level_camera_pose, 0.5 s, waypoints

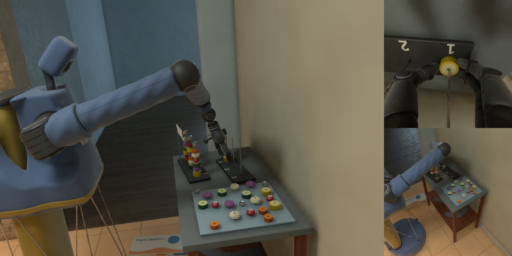R 126 692 1594, 31 95 7, -24 1 97, 36, tips 0 -30 176, 15 28 177, -15 29 178. Base. Camera 736, -3 31 95, 100 9 0
R531673648531595507476501597036t500500500i500500500m500500500 B500500500

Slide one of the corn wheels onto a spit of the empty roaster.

R532673648532595507476501597049t500494500i500509501m500506500
